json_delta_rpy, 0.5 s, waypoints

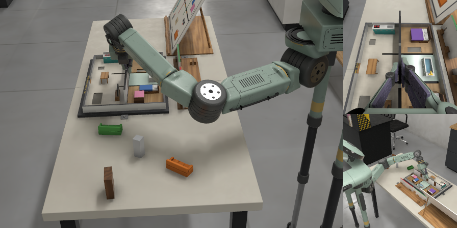R 789 -199 83, 0 -58 -82, -100 0 0, 5. Camera 661 1231 838, -1 -83 -56, -100 4 -3

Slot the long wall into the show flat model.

{"arm": {"position": {"x": 0.3, "y": 0.0, "z": -15.2}, "grip": 0.00}}
